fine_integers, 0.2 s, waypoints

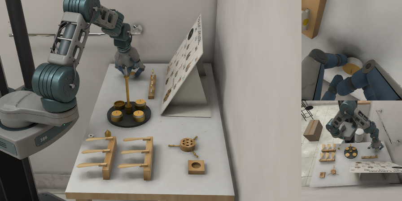R 140 560 20, -11 38 -92, -96 -27 0, 32, tips 0 -24 156, -20 0 121, 0 27 159, -39 0 158. Base. Camera 1058 -693 803, -47 72 -52, 85 53 -3
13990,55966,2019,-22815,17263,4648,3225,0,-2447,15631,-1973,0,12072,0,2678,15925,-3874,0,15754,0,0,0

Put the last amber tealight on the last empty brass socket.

13993,55981,2200,-22830,17273,4607,3169,0,-2547,15631,-1959,0,12085,0,2678,16025,-3883,0,15748,9,2,-1
